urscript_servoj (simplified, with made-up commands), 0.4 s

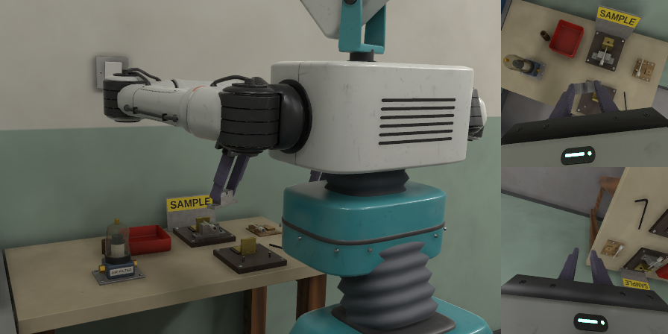R joints 73 61 -70 116 -112 83 49, 506 -268 943, 39 3 -92, -7 100 0, 30. L joints 93 21 -89 113 -107 101 115, 442 71 967, 34 15 -93, 41 -91 0, 48. Torso joints 360. Base. Camera -609 636 1249, 84 -51 -18, -52 -86 2
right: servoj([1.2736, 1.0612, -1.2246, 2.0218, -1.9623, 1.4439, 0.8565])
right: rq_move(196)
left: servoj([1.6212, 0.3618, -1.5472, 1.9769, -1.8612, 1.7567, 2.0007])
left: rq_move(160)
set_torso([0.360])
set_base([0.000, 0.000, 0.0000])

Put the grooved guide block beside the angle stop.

right: servoj([1.2742, 1.0589, -1.2257, 2.0223, -1.9645, 1.4467, 0.8595])
left: servoj([1.5466, 0.2830, -1.6228, 2.1531, -1.9723, 1.6902, 1.9878])
left: rq_move(181)
set_base([0.000, 0.000, 0.0001])
